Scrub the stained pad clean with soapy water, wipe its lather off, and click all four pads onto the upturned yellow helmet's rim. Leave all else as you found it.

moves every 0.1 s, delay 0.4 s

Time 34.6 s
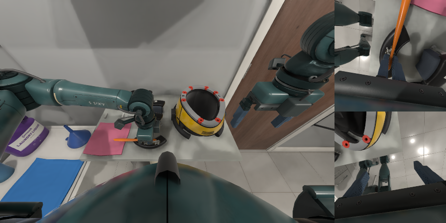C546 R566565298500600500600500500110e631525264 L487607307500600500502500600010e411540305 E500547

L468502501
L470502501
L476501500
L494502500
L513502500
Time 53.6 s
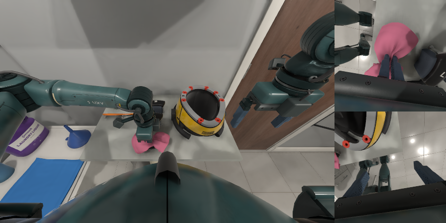C546 R566565298500600500600500500110e631525265 L486605307500600500501500600006e410541304 E500547

L492501500
L480501500
L474502500
L471502501
L471501500
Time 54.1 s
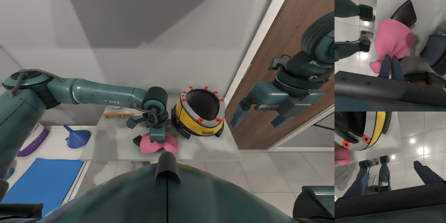C546 R566566298500600500600500500110e631525265 L495605307500600500501500600006e420542308 E500547

L474502500
L478502500
L492502500
L507502500
L519501499
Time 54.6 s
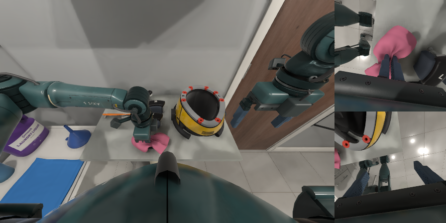C546 R566565298500600500600500500110e631525265 L482605307501600500501500600006e408541303 E500547

L525501499
L527502499
L528501499
L526501499
L521501499
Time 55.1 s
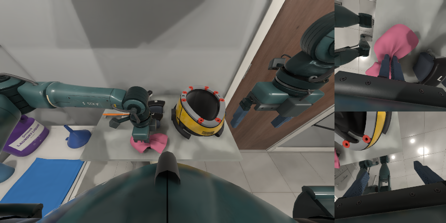C546 R566565298500600500600500500110e631525265 L483605307500600500501500600006e407542303 E500547

L507501499
L492501499
L480501500
L474502500
L472502501
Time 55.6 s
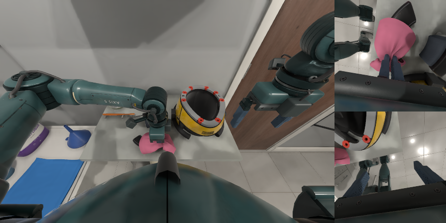C546 R566565298500600500600500500110e631525265 L495605307500600500501500600006e420543308 E500547

L472501501
L474501500
L477502500
L485502500
hold
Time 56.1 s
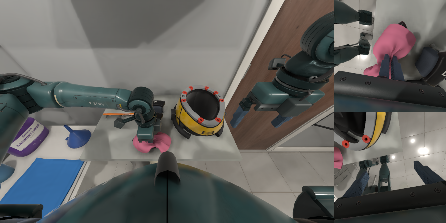C546 R566565298500600500600500500110e631525265 L484605307501600500501500600006e411543304 E500547

hold
hold
L499488500
L498476500
L496470500
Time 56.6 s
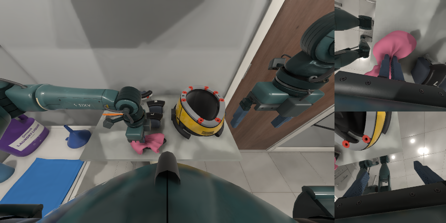C546 R566565298500600500600500500110e631525265 L477605307501600500501500600006e402542300 E500547

L493469501
L487474503
L479481505
L468492507
L460503509
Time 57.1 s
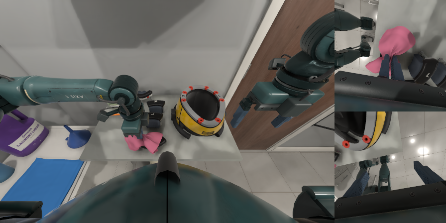C546 R566565298500600500600500500110e631525265 L476595307500600500501500600006e402538299 E500547

L455510511
L453513511
L455514511e475504468
L458516510e480502471
L468518508
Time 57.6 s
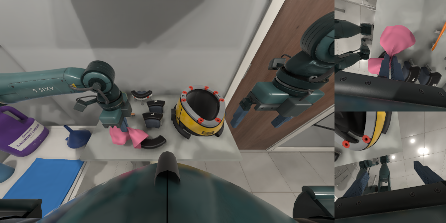C546 R566565298500600500600500500110e631525264 L460590311500600500501500600006e390535290 E500547

L477520505
L484523504
L488525503
L489527503
L490527503
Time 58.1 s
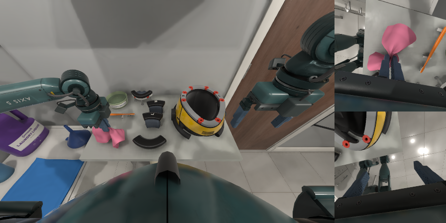C546 R566565298500600500600500500110e631525265 L439599316500600500501500600006e378538274 E500547

L491525502
L493520502
L496513501
L498506500
hold
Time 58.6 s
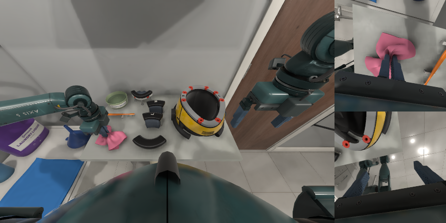C546 R566565298500600500600500500110e631525265 L433613318500600500501500600006e377542270 E500547

hold
L499501501500500500500
hold
hold
L500502500
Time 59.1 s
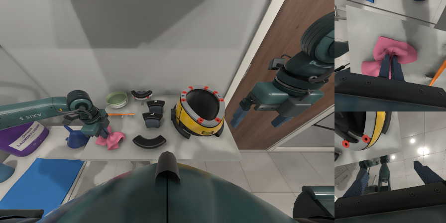C546 R566566298500600500600500500110e631525265 L431616318500600500501500600006e376543270 E500547

hold
L500500500500500500500
hold
hold
hold
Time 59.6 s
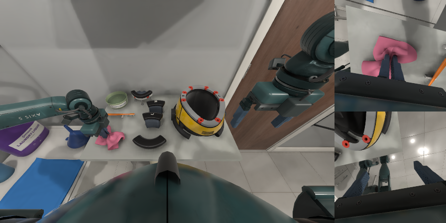C546 R566565298500600500600500500110e631525265 L431615318501600500502500600006e376543270 E500547

L500500500
hold
hold
hold
L500501500500500500540
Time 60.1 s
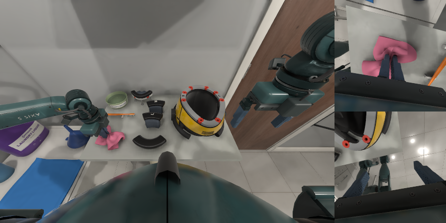C546 R566565298500600500600500500110e631525265 L432615318501600500502500600006e376543269 E500547

L500501500500500500540
L500501500500500500540
L500500500500500500540
L501500500500500500534
hold
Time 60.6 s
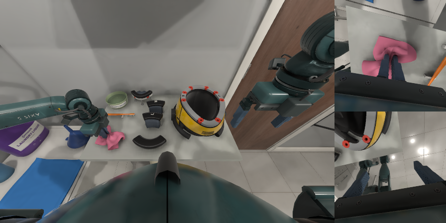C546 R566565298500600500600500500110e631525265 L431615318501600501502499600013e376543269 E500547

hold
hold
hold
hold
hold
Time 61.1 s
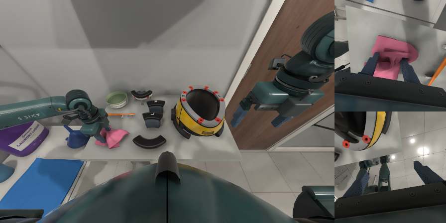C546 R566565298500600500600500500110e631525265 L432615318501600501502499600058e376543269 E500547

R489502505500506500497 L499493500500499501500
R477504511500513500491 L499484499
R466505518500520500500 L498472499
R460506521500524500493 L497463499
R456507522500526500500e468487541 L492460497
